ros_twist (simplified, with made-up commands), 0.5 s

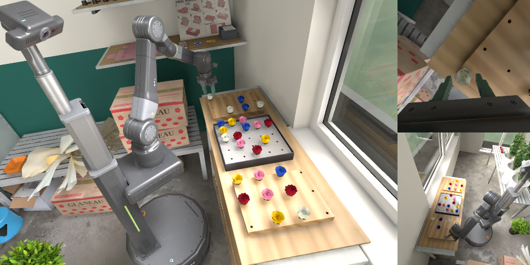R 564 129 85, 11 2 -99, 26 -97 1, 52. Base. Camera -156 -852 751, 41 67 -62, 79 -60 -12

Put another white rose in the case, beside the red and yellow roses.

twist: {linear: {x: 0.001, y: 0.000, z: -0.049}, angular: {x: 0.01, y: 0.00, z: 0.00}}
gripper: {position: 0.043}
cmd_vel: {linear: {x: 0.000, y: 0.000}, angular: {z: 0.000}}
